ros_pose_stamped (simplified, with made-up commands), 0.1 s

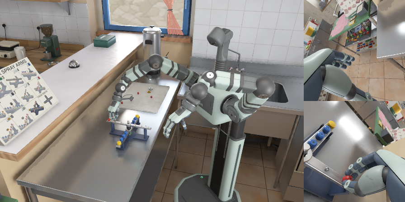R 601 -288 118, 0 0 -100, 82 57 0, 7, tips 12 27 104, 20 46 105, 5 48 105, -9 36 48. L 494 267 354, 0 0 -100, -100 0 0, 81, tips 13 10 103, 18 -89 104, 3 -89 105, -11 -90 102. Base. Camera 975 1039 1005, -38 -79 -49, -90 43 0
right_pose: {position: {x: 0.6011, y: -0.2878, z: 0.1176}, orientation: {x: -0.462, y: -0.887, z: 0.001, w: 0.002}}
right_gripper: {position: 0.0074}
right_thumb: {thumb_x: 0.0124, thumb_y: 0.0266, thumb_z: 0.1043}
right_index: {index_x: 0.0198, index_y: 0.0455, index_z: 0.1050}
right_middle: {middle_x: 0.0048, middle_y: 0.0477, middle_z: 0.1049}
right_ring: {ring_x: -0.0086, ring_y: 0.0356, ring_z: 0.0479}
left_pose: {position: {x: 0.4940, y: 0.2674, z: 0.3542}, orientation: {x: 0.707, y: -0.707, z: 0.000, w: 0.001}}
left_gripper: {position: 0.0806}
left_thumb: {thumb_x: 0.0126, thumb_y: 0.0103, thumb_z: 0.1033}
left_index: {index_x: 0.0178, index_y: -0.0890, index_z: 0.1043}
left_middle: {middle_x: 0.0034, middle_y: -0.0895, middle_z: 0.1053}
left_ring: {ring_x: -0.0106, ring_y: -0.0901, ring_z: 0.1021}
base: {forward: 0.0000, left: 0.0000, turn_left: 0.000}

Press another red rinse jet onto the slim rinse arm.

right_pose: {position: {x: 0.6009, y: -0.2870, z: 0.1140}, orientation: {x: -0.462, y: -0.887, z: 0.001, w: 0.001}}
right_gripper: {position: 0.0000}
right_thumb: {thumb_x: 0.0131, thumb_y: 0.0338, thumb_z: 0.1024}
right_index: {index_x: 0.0189, index_y: 0.0416, index_z: 0.1034}
right_middle: {middle_x: 0.0047, middle_y: 0.0443, middle_z: 0.1031}
right_ring: {ring_x: -0.0086, ring_y: 0.0356, ring_z: 0.0478}
left_pose: {position: {x: 0.4940, y: 0.2676, z: 0.3542}, orientation: {x: 0.707, y: -0.707, z: 0.000, w: 0.001}}
